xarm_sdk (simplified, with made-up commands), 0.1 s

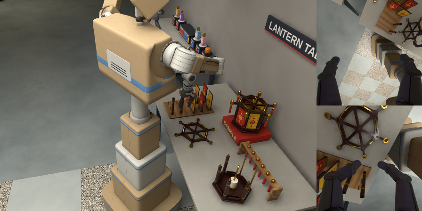R 312 -89 199, 0 0 -100, -98 18 0, 36, tips 0 -26 146, 0 26 147. L 351 279 572, 0 0 -100, 0 -100 0, 126, tips 0 75 146, 0 -74 147. Base. Camera -722 -916 1231, 54 57 -62, 74 -68 2
right.set_servo_cartesian([311.9, -89.2, 199.0, 179.8, 0.2, -100.3])
right.set_gripper_position(241)
right.move_thumb(0.0, -26.2, 146.2)
right.move_index(0.0, 26.1, 146.8)
left.set_servo_cartesian([350.7, 279.1, 572.1, -179.8, 0.1, 0.0])
left.set_gripper_position(850)
left.move_thumb(0.0, 74.6, 146.0)
left.move_index(0.0, -74.0, 146.6)
base.move(0.0, 0.0, 0.0)

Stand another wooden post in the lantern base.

right.set_servo_cartesian([312.0, -91.3, 198.9, 179.8, 0.4, -100.3])
right.set_gripper_position(242)
right.move_thumb(0.0, -26.3, 146.2)
right.move_index(0.0, 26.2, 146.7)
left.set_servo_cartesian([350.9, 276.1, 572.5, -179.7, 0.0, 0.0])
base.move(13.4, 26.1, 3.3)
